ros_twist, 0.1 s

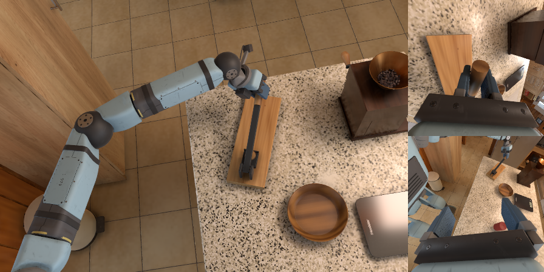R 448 -67 434, -13 87 -47, 87 33 36, 94. L 640 792 150, 51 -7 -86, 74 -48 48, 24. Camera 543 199 1149, -8 43 -90, 98 -12 -15

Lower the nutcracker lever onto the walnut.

right_twist: {linear: {x: 0.000, y: 0.001, z: 0.000}, angular: {x: 0.00, y: 0.00, z: 0.00}}
right_gripper: {position: 0.094}
left_twist: {linear: {x: 0.016, y: 0.030, z: -0.148}, angular: {x: -0.52, y: 0.22, z: 0.00}}
left_gripper: {position: 0.018}
